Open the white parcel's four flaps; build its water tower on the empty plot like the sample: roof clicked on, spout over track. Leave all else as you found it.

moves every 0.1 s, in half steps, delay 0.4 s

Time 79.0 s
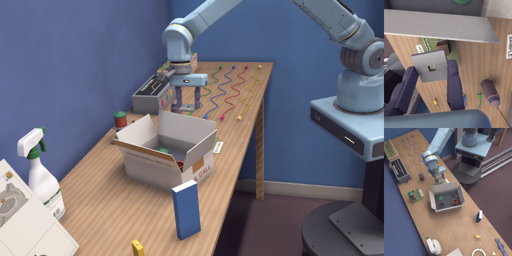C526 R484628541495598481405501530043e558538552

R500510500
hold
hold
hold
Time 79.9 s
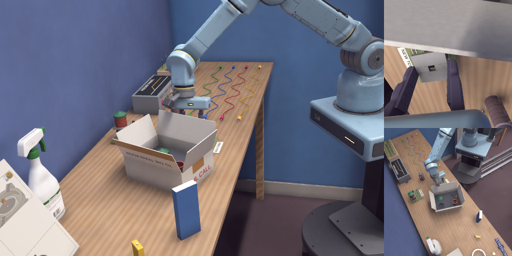C526 R485646544496598481403501525043e551545554

R500510500
R499514501
R499514501
R500514500
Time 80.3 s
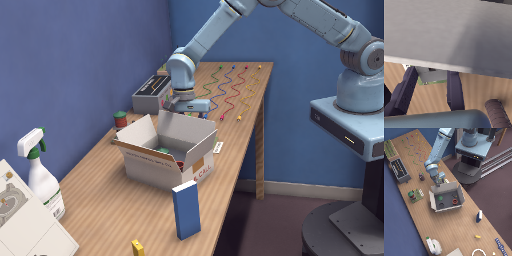C526 R484648544496598480403501525043e550546554

R501514501
R501516501
hold
hold
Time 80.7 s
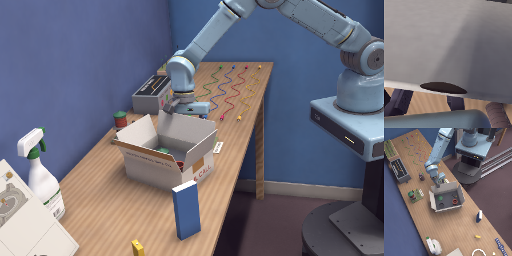C526 R484650544496598480403501525043e549547554

R501508501
R501502501501500499510
R499500501501500499507
R497498503
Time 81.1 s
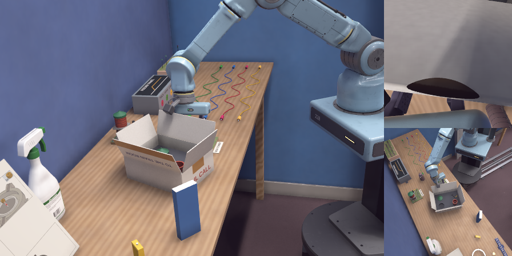C526 R484650544496598480403501525043e549547554

hold
hold
hold
R499500499
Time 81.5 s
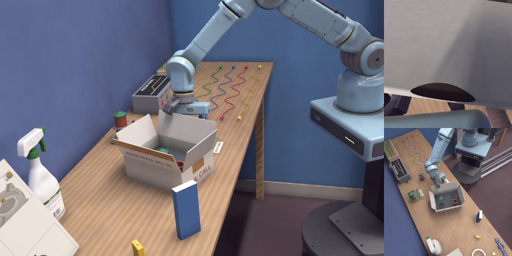C526 R484650544497598481403502525043e549548554

hold
hold
hold
R500476500
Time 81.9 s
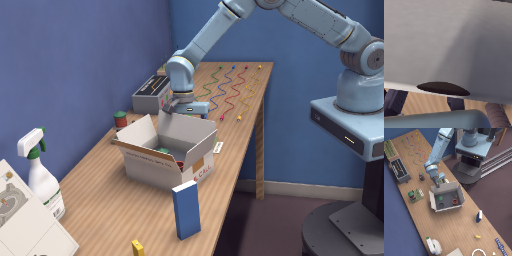C526 R484650544496598481403501525051e549548554

R501446499499498501495
R505412487497490500500
R505394473494482500500
R501404448494480500500
R498428423494478500500
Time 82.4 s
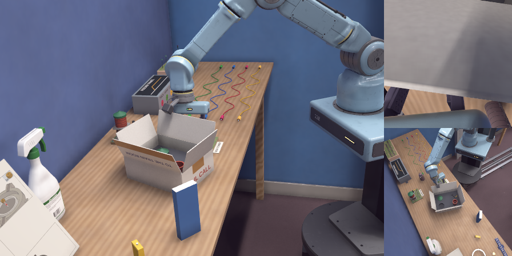C526 R484646544496598481403501525050e551545554

R489466396492476500500
R480500386492476500500
R473530381492476500500
R473548381490476501500
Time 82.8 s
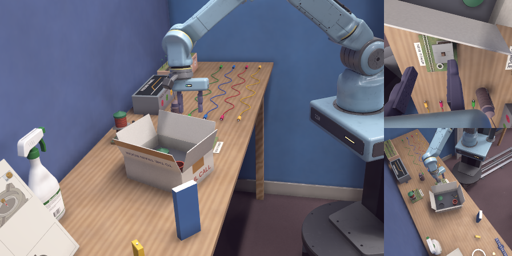C526 R484626536499597477401502513046e557538553

R474560394489476502500
R476566403490478504500
R483560431494488503500
R492548461497496500500
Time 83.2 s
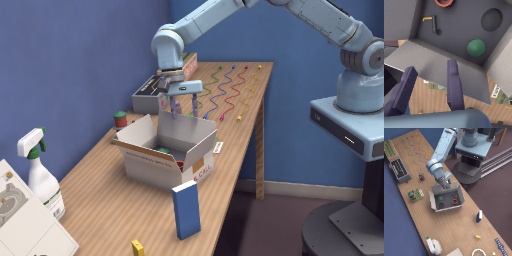C526 R480626514503596472400502496046e552547546

R498526486
R500512494
hold
hold
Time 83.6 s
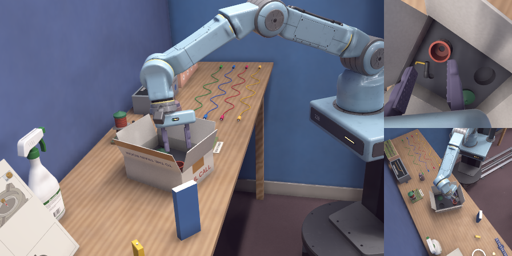C526 R475639494507594467402500481046e545565538

R499500501
hold
R499506501
R497520500499500501500
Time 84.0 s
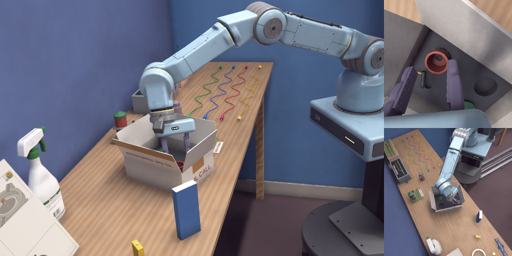C526 R475642492507594467402501481046e543568537

R497528500
R499530499
R500524500
R503516500
R504510502
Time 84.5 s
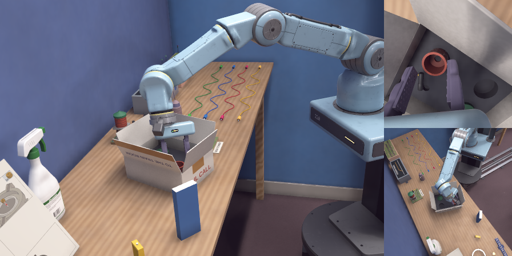C526 R475645492506594466402500481046e543569537

hold
hold
R500498500500500500486
hold
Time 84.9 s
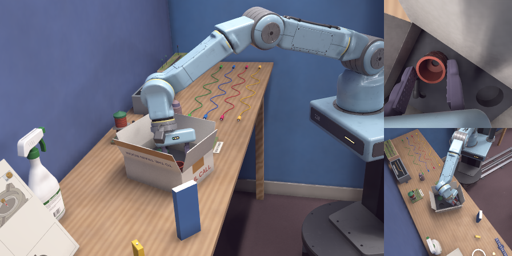C526 R475650492506594466402500481046e542571537

R501500501
hold
hold
R500500500500500500493
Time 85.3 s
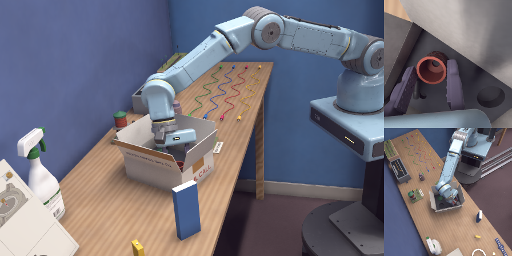C526 R475650492506594466402500481040e542571537

R500500500500500500504
hold
hold
hold
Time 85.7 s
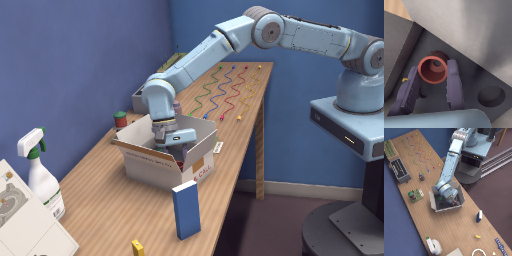C526 R475650492506594466402500481037e542570537

hold
R500478500
R501454504
R507428523
R515414546
R518410567500502500500
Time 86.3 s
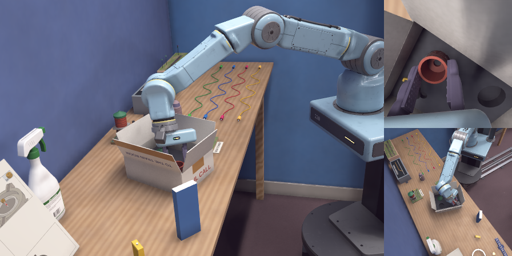C526 R475649492507594466402500481037e543570537

R520420582500504500500
R520430593
R518440603500502500500
R516462607501504499500
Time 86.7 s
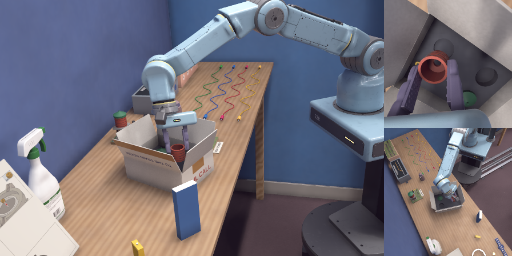C526 R477636497506594466402499481037e546560540

R516484607501504499500
R513516597500504500500
R508548577
R505580553500502500500e477518532
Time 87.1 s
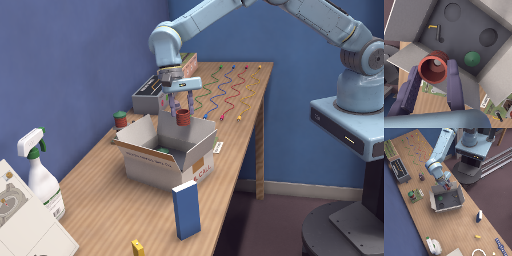C526 R481620517505594465401499484037e553543552

R501592534500504500500
R499582517
R501556504
R503528500
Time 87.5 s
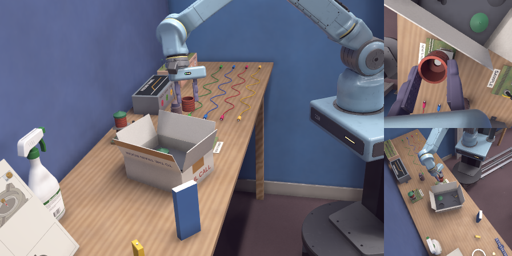C526 R484623537504594465401499486037e555538562

R500508500
hold
hold
hold
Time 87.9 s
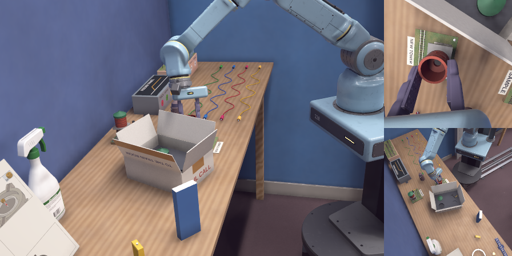C526 R485639542504594465401499488037e549544565

R501502499
R500508497499498499500
R500512497
R500512500
R501510501
R500510500
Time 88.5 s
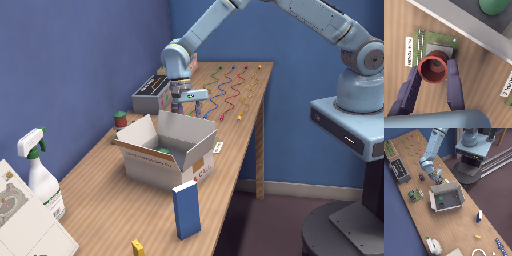C526 R485641542504594465401499488037e549545565

R500508500
hold
hold
R499502501
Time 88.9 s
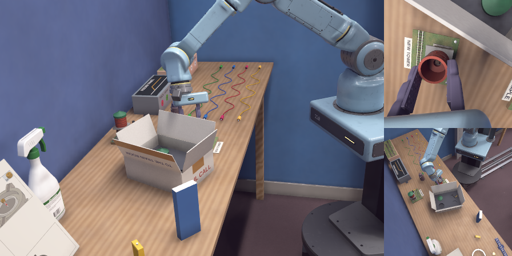C526 R485643541505593464401500487037e548546565

R499500501501500501510
R497498500501500501507
R497498500
R497498500
hold
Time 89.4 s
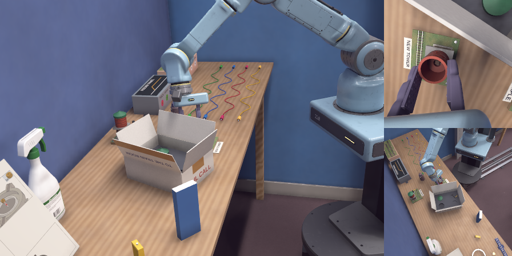C526 R485643541505593464401500487037e548546565

hold
hold
hold
hold
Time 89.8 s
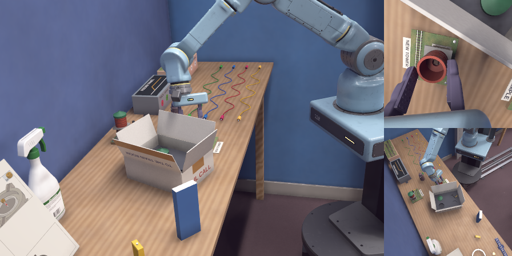C526 R485643541504594465401500487044e548546565

R500478500
R499452499501504499506
R489426494510518493500
R477416486520532490500
R460428471526542490500
R444456459529548493500
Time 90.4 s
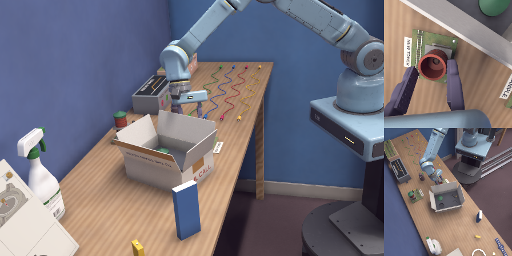C526 R484640542504594465401500487044e548546565

R436496450529548493500
R437526449529548496500
R445556455526544498500
R455582463520534501500
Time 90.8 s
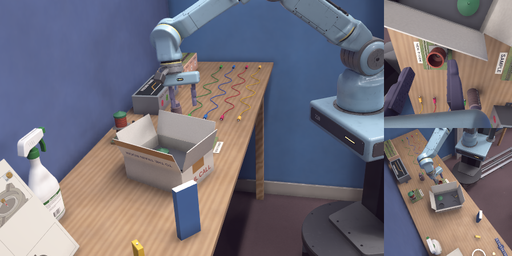C526 R478624537503598479401506514050e552543556

R468584477511522501500
R485568489
R496540498501502501500
hold
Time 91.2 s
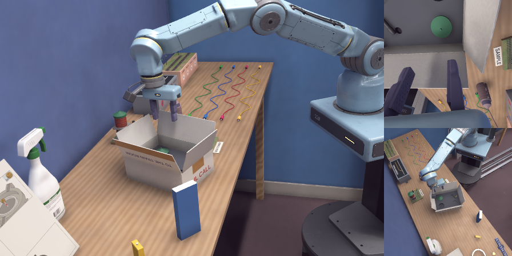C526 R464633526501600499413502549050e542567540

R500504500
hold
hold
hold
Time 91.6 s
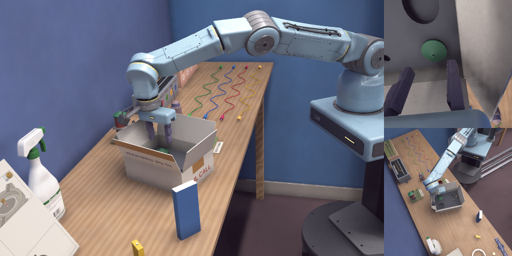C526 R462643525501600502415500553050e540575538

R500518500
R500536500501500501500
R500542500
R501538499500500503500
R500526500
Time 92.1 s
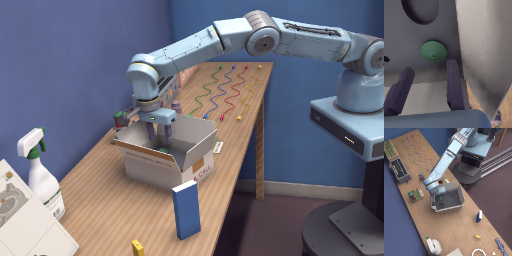C526 R462643525501600502415500553050e540575538

R501512499501500501500
R501504499
hold
hold
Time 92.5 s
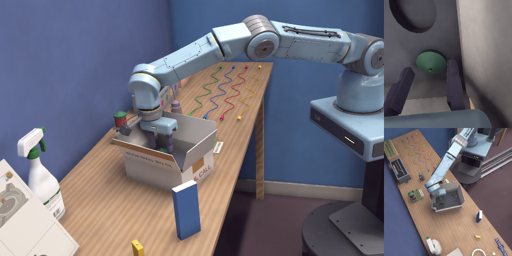C526 R462651525500600502415499553050e540578537

R500500500500500500481
hold
hold
hold
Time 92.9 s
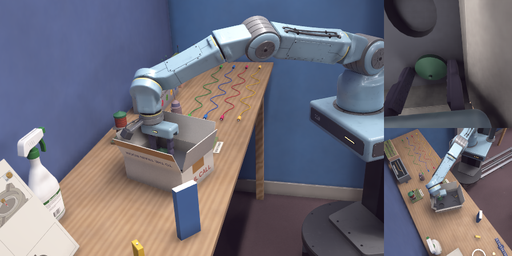C526 R462653525499600503415498553050e540578536

hold
hold
hold
hold
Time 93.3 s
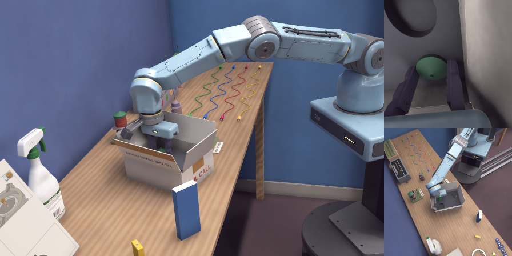C526 R462653525499600503415498553041e540578536

R501478499500498500500
R501452499500494500500
R503422503500472500500
R507408507499448499500
R516396512499432499500
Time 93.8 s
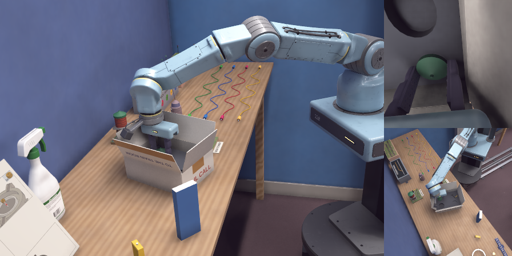C526 R462653525499600503415498552041e540578536

R528400518500424500500
R543420526500426500500
R555448536500432500500
R563488545500434500500
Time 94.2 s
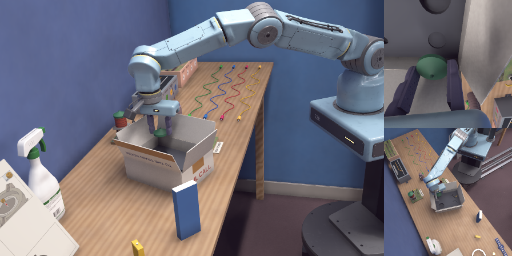C526 R464632526499600502402499520041e543565540

R567520547500432500500
R561552537500432500500
R547570522500438500500
R527568508501460499500
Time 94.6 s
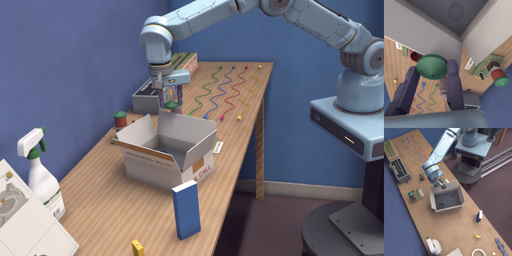C526 R475621533498600501406499467041e553546546

R510552502501484499500
R503530497500496500500
hold
hold
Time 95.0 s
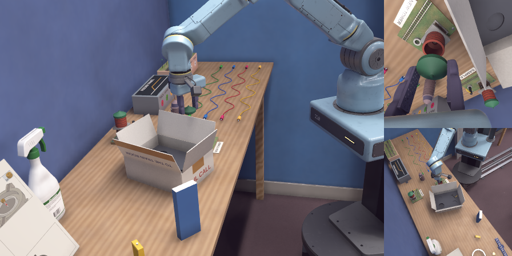C526 R486633539499600500428499430041e556541551

hold
hold
R499502501
R497504500
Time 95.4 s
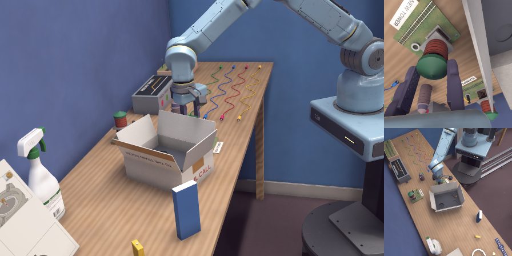C526 R486637539499600500429499429041e555542551

R499506499
R499506499
R500506500
R500508500
hold
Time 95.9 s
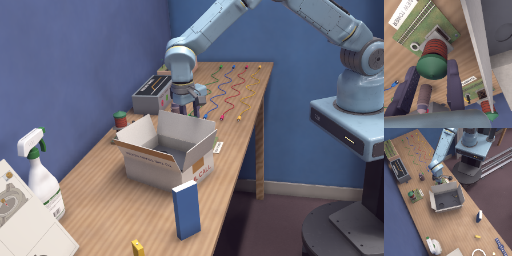C526 R486638539499600500429499429041e554542551

hold
hold
R500506500
R500514500e494506505
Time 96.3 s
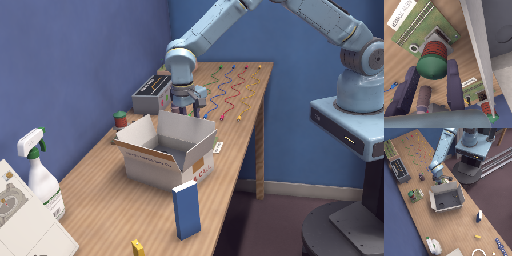C526 R486639539499600500429499429041e554543551

R500516500e491508505
R499520501
hold
hold
R500510500
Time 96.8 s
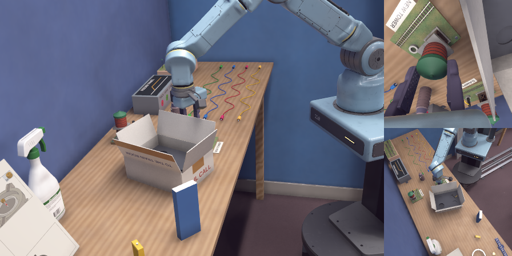C526 R486640538499600500429499429041e553544551

R500502500500500500510
R497500500500500500508
hold
R499498499
